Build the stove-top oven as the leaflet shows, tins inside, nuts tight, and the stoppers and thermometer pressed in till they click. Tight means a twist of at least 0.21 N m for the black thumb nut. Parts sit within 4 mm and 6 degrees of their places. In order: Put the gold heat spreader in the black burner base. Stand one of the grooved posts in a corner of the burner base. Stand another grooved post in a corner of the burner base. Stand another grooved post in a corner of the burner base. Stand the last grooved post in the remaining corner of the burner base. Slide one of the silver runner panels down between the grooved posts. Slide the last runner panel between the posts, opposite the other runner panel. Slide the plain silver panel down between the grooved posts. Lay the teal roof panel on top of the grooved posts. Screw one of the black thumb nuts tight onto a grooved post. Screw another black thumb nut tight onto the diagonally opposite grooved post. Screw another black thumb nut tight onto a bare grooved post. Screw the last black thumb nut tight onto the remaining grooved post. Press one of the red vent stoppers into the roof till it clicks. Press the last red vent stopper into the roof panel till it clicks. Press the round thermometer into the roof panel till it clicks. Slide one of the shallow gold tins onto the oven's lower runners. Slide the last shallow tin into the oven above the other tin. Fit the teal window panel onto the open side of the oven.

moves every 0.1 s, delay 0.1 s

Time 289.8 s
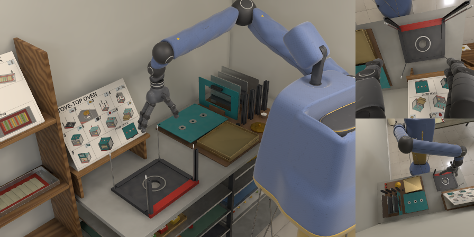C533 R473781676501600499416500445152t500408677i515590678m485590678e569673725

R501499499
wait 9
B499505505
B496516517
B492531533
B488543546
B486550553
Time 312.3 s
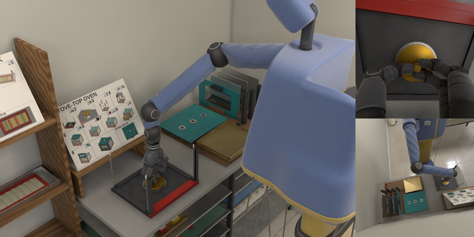C533 R465858663500600490433493426000t500488658i515516660m485505659e544725730

R500504499
R500503499
R500501499
hold
hold
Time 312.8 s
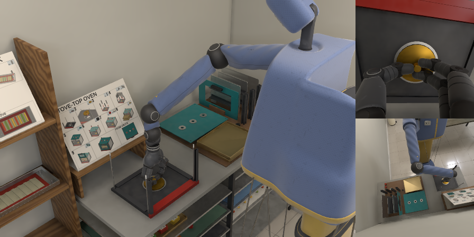C533 R465860664500600490433493426000t500488658i515516660m485505659e544727729

R500500498t500503499i500493496
Rt500499500i500499500
Rt500498500i500502500m500502500
Rt500497500i500503500m500503500
Rt500496500i500504500m500505500
Rt500492501i500508500m500514501
Rt500490501i500509499m500518501
Rt500490502i500507500m500518501
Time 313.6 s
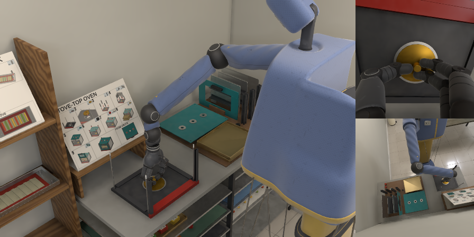C533 R465860663500600490433493426009t500483658i515521660m485510659e544727729

Ri500501500m500507501
Rt500495501i500496500m500500501
Rt500497501i500494500m500497500
Rm500497500
R501494500t500501501
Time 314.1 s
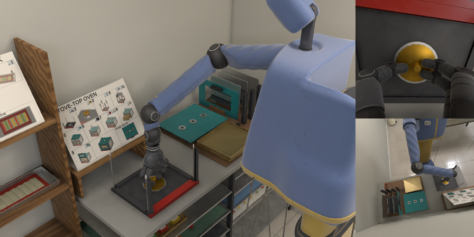C533 R465860663500600491433493426027t500474658i515523660m485523660e544727729

R502485500t500506498i500497498m500496498
R502473501t500512495i500493496m500492496e503483508
R503464502t500514493i500491495m500490495e503477510
R503463502t500499502i500502502m500503502e502476509
R503471501t500494504m500506503
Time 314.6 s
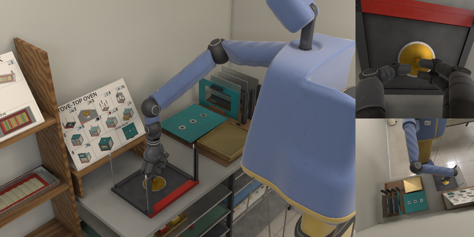C533 R466851665499600491433492426009t500484655i515516657m485515657e546720732

R501481500
hold
R500497499
hold
R500499499
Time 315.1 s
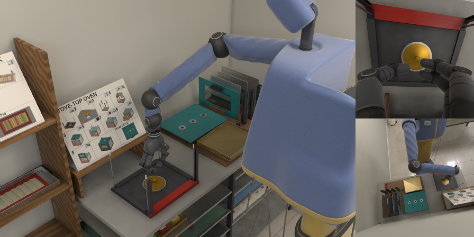C533 R467842665500600490433493426020t500478658i515520660m485521660e546715734

Rt500497503i500503503m500503503
Rt500487512i500518513m500518514
Rt500458521i500543520m500543520
Rt500442516i500557515m500557515
Rt500451506i500550504m500550504
Rt500472498i500529498m500529498
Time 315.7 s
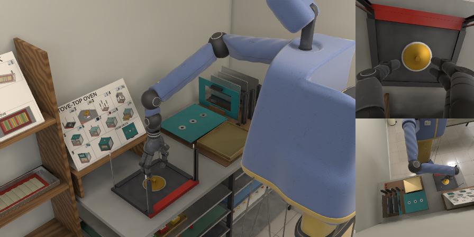C533 R467842665500600490433493426097t500440680i515560681m485560680e546715734

Rt500486496i500513497m500513497
Rt500493498i500505499m500505499
hold
hold
R508496507500499500500t500512500i500491500m500491500
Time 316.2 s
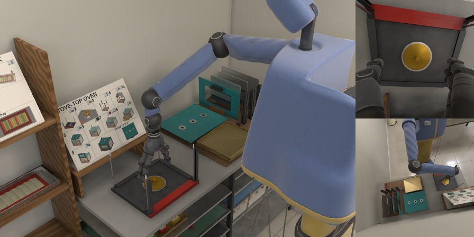C533 R467842665500600490433493426152t500408677i515590678m485591678e546715734

R518492517i500488500m500488500
R529487529501498500500t500511500i500489500m500489500
R537484536501497500500t500508499i500490499m500490499e535484529
R542482542501496500500t500506500i500489500m500489500e542480532
R544481545501496500500t500505500i500489500m500489500e548479533
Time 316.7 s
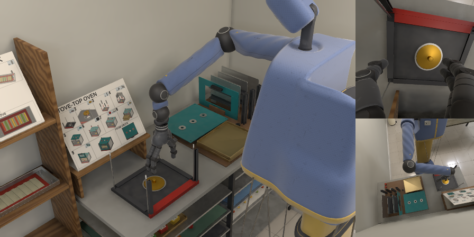C533 R477838676500600491436493424131t500422677i515576678m485577678e557711744

R545480546501496499500t500506500i500489500m500488500
R546480546501496499500t500507500i500489500m500488500
R546480546501496499500t500507500i500489500m500489500
R546480547501496499500t500508500i500489500m500488500e556481523
R546480547501496499500t500508500i500488500m500488500e556478520
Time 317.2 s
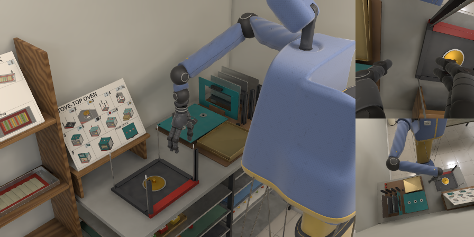C533 R500828701499600493442494419104t500432677i515559678m485559678e585700761

R546480547501496499500t500509500i500488500m500488500e556479517
R546481546501496499500t500509500i500488500m500488500e556483514
R546480546501496499500t500509500i500488500m500488500
R545480546501496499500t500509500i500488500m500488500
R546481546501496499500t500511500i500488500m500488500
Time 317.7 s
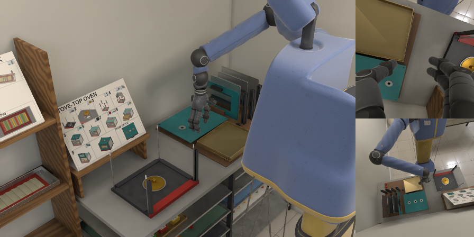C533 R524818727500600495448495415073t500445677i515542678m485541678e616690770

R545480546501496499500t500511500i500488500m500489500e558484503
R546479546502496499500t500512500i500494500m500495500e556484500
R545479546502496499500t500512500i500495500m500496500e555487498
R545480546501496499500t500513500i500498500e552489495
R545481547501496499500t500504499i500496499m500496499e553492494
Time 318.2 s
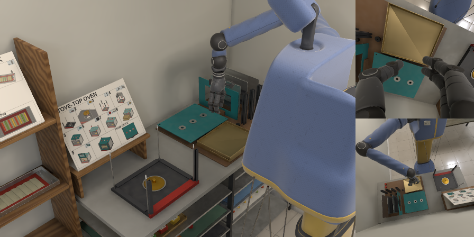C533 R548809752500600496454497411043t500462677i515528678m485528678e647683771

R546481546502496499500t500512496i500489497m500489497e551495492
R546478547502496500500t500505499i500497499m500497499e546493490
R546482546502496499500t500512497i500494498m500494498e544496489
R545480546501496499500t500498502i500506502m500506502e539498489
R544484545501497499500e536500489
